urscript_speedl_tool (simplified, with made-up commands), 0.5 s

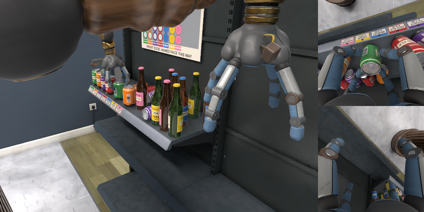R 189 203 467, 0 100 0, -57 0 82, 195, tips 0 -110 179, 109 0 179, 0 109 179, -109 0 179. L -235 406 1316, 16 99 6, -90 12 42, 78, tips 0 48 178, 49 0 179, 0 -50 179, -49 0 179. Base. Camera 502, 0 38 92, 100 -1 0

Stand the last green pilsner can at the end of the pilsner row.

right: speedl(in_tool([-0.001, 0.000, 0.000, 0.00, 0.00, 0.00]), a=5)
right: rq_move(0)
right: set_thumb([0.000, 0.000, 0.000])
right: set_index([0.000, 0.000, 0.000])
right: set_middle([0.000, 0.000, 0.000])
right: set_ring([0.000, 0.000, 0.000])
left: speedl(in_tool([0.003, 0.000, -0.010, -0.19, 0.22, 0.30]), a=5)
left: rq_move(156)
left: set_thumb([0.000, -0.001, 0.002])
left: set_index([-0.002, 0.000, 0.001])
left: set_middle([0.000, 0.002, 0.001])
left: set_ring([0.001, 0.000, 0.001])
set_base([0.000, 0.000, 0.000])
